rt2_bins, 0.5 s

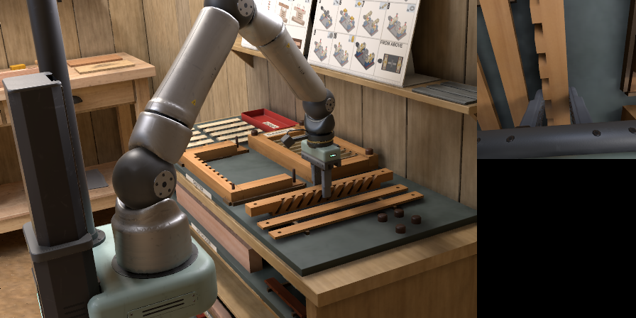R 526 183 50, 0 0 -100, 0 100 0, 32. Base. Camera -215 -1044 640, 37 87 -33, 91 -42 -8

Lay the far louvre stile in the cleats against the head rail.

0 127 151 181 128 128 100 254 128 128 128
